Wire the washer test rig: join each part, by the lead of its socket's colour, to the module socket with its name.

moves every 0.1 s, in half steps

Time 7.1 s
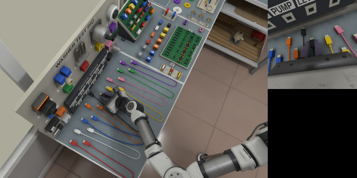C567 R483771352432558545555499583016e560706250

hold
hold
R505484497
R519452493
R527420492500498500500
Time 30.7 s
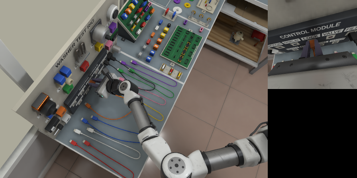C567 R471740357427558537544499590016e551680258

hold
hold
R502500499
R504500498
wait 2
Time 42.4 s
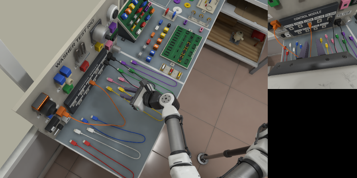C567 R510725341427557538547500588026e563665233

R543556573
R532550558
R520536539
R509516520
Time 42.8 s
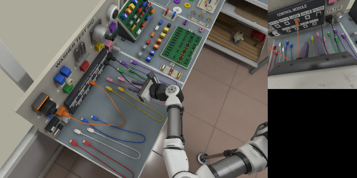C567 R517735353428557539547500588026e556675244

hold
hold
R497504499
R479520507
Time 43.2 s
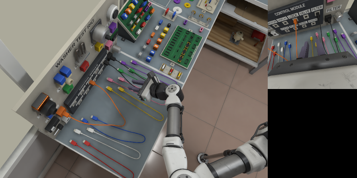C567 R517736354428557539547500588026e555676245

R458540515499498498500
R443558520499496498500
R437566521
R439574520500498500500
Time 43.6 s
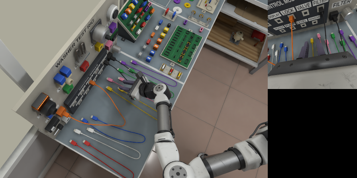C567 R505748359428558537546500589026e553682251

R443580515
R447582514
R450578512
R461564511
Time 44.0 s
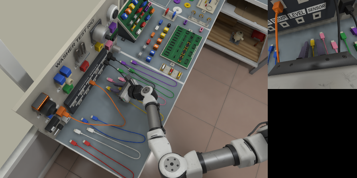C567 R494764362427558537545499589026e552692259

R472550506
R485536505
R489526501
R496516502
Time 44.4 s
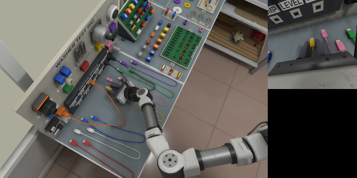C567 R491771363427558537545499589026e553698262

hold
R500500500
hold
R500500500500500500474
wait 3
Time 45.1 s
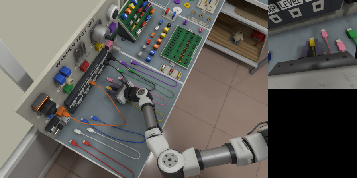C567 R491771363427558537545499589016e553698262

hold
hold
R502496499
R512470497
R522436496500496500500
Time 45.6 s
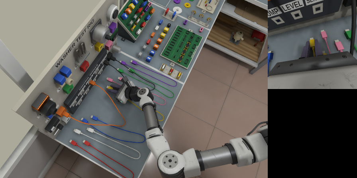C567 R492767362427558537545499589016e553697261

R523408498500484500500
R520396500500472500500
R516392501500466500500
R514392502500464500500
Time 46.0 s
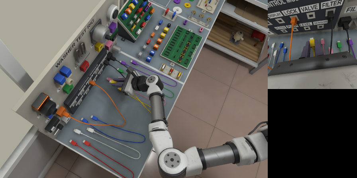C567 R497746362421558523527499596016e551687262

R514390502500464500500
R513390500498464501500
R510392498498464501500
R505398491500462500500
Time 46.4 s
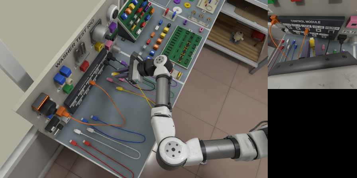C567 R499724362418558502502500600016e548679270

R491418471500460500500
R476440449500462500500
R459466426500462500500
R448486412500464500500
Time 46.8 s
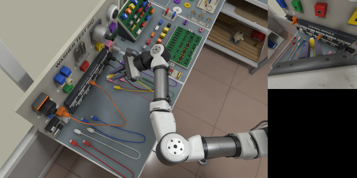C567 R494713350421558480475499597016e547674273

R444500407498468501500
R443500405498474501500
R444500405500486500500e511492444
R444502405e516490431
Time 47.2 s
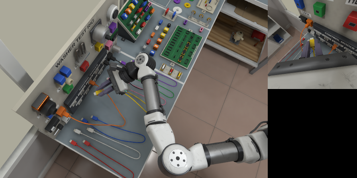C567 R482713330425558468460500592016e549674264

R449510420500506500500
R457520441500514500500
R470526468500526500500
R479528488501534502500
